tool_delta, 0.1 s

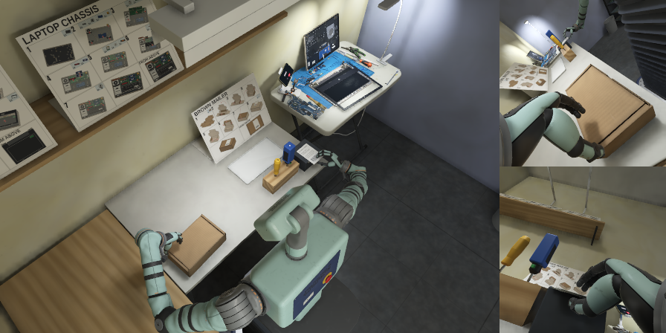R 355 1520 1152, -92 36 18, -24 -85 48, 22, tips 13 23 104, 17 56 105, 4 58 105. L -300 1474 662, -6 100 -8, -61 -10 -79, 58, tips 13 -4 104, 17 -75 105, 4 -75 105. Base. Camera 1597, 1 81 59, 100 -1 0

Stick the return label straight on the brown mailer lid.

R496504506500500500508t500494501i500504501m500502500 L490502497499499499501t500500500i500500500m500500500 B500500500
